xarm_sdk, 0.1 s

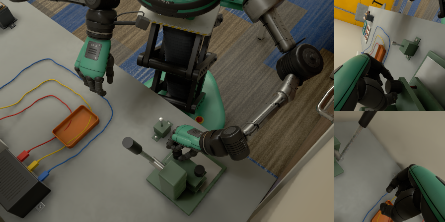R 489 -23 282, 0 0 -100, 100 0 0, 13, tips 15 27 124, 15 66 125, 6 43 75, -10 40 67, -21 39 60. L 533 185 106, 35 -31 -88, 53 84 -9, 10, tips 12 -28 124, 18 -63 125, 7 -44 71, -10 -40 63, -21 -39 57. Base. Camera 853 309 958, -45 -21 -87, -35 94 -4
right.set_servo_cartesian([488.6, -23.1, 282.4, -180.0, 0.0, 90.0])
right.set_gripper_position(114)
right.move_thumb(14.7, 26.8, 124.1)
right.move_index(15.4, 65.9, 124.9)
right.move_middle(6.1, 43.4, 74.6)
right.move_ring(-10.1, 40.4, 66.6)
right.move_little(-21.4, 39.1, 60.0)
left.set_servo_cartesian([532.5, 185.3, 106.1, -174.4, 27.7, 150.3])
left.set_gripper_position(91)
left.move_thumb(12.3, -28.3, 123.8)
left.move_index(17.6, -63.2, 124.5)
left.move_middle(6.5, -43.8, 71.1)
left.move_ring(-10.0, -40.5, 63.0)
left.move_little(-21.0, -39.4, 56.9)
base.move(0.0, 0.0, 0.0)

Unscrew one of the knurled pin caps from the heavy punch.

right.set_servo_cartesian([488.4, -23.1, 282.5, -180.0, 0.0, 90.0])
right.set_gripper_position(115)
right.move_thumb(14.8, 26.6, 124.1)
right.move_index(15.2, 66.3, 125.0)
right.move_middle(6.0, 43.4, 74.6)
right.move_little(-21.2, 39.1, 60.1)
left.set_servo_cartesian([531.3, 185.3, 106.7, -174.2, 27.7, 176.4])
left.set_gripper_position(0)
left.move_thumb(21.4, -69.8, 103.3)
left.move_index(23.2, -24.8, 103.0)
left.move_middle(6.5, -43.9, 68.1)
left.move_ring(-10.1, -40.6, 60.9)
left.move_little(-20.1, -39.4, 54.9)
base.move(-0.2, 0.0, 0.0)
